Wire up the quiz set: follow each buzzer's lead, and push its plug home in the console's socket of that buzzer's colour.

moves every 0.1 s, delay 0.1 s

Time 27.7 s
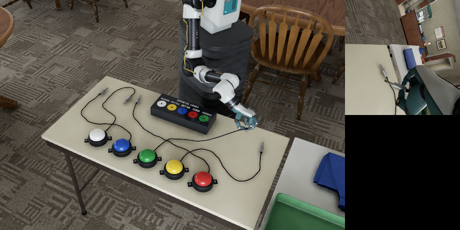C543 R584796542506586450599490493003t518535606i519559608m506545563r490543556l478542551e527774636

R501498501
hold
hold
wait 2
Rt500504498i501495497
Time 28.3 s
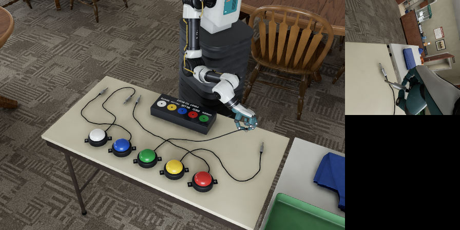C543 R584796541506586449599490493003t518535606i519559608m506545563r490543556l478542551e527774636

B493499500
B481496500
B467493499
R496495505 B455490499
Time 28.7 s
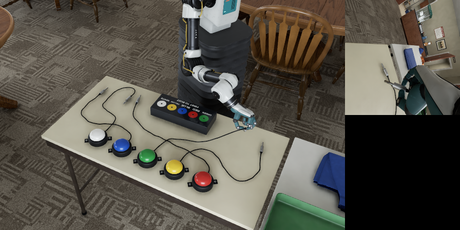C543 R581797544505586449599490493003t518534606i519559607m506545563r490543556l478542551e525774639

B446488499
B440486499
B438486498
B439487498
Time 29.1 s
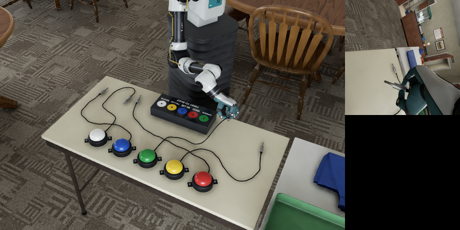C543 R563796562505586449599490493003t518534606i519559607m506545563r490543556l478542551e509774654

B445488498
B453490499
B464492499
B476495500
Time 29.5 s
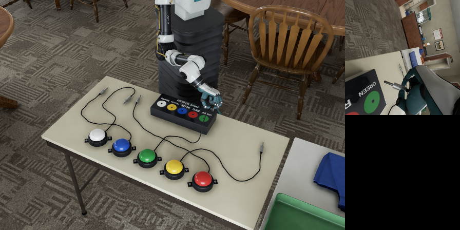C543 R546796579505586449599489493003t518534606i519559607m506545563r490543556l478542551e493774671

B490498500
hold
hold
hold
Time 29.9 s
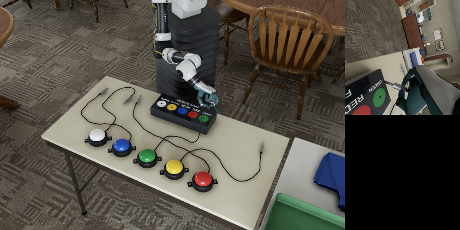C543 R544796581505586449599490493003t518534606i519559607m506545563r490543556l478542551e489773676

hold
hold
hold
hold
